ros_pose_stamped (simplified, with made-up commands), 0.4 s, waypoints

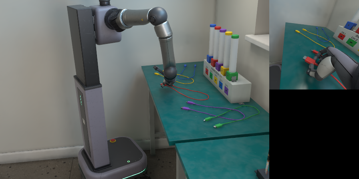R 272 -293 23, -23 51 -83, 92 40 0, 6, tips 15 25 90, 15 51 92, 6 37 55, -8 35 49. Base. Camera -521 -1649 653, 37 85 -38, 90 -42 -5
pose: {position: {x: 0.2718, y: -0.2930, z: 0.0231}, orientation: {x: -0.523, y: -0.800, z: -0.160, w: 0.245}}
gripper: {position: 0.0060}
thumb: {thumb_x: 0.0147, thumb_y: 0.0253, thumb_z: 0.0900}
index: {index_x: 0.0149, index_y: 0.0512, index_z: 0.0916}
middle: {middle_x: 0.0056, middle_y: 0.0365, middle_z: 0.0552}
ring: {ring_x: -0.0083, ring_y: 0.0348, ring_z: 0.0495}
base: {forward: 0.0000, left: 0.0000, turn_left: 0.000}

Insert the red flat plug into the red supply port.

pose: {position: {x: 0.3548, y: -0.2791, z: 0.0538}, orientation: {x: -0.673, y: -0.683, z: -0.205, w: 0.196}}
gripper: {position: 0.0023}
thumb: {thumb_x: 0.0147, thumb_y: 0.0273, thumb_z: 0.0891}
index: {index_x: 0.0152, index_y: 0.0474, index_z: 0.0899}
middle: {middle_x: 0.0057, middle_y: 0.0365, middle_z: 0.0559}
ring: {ring_x: -0.0083, ring_y: 0.0348, ring_z: 0.0494}
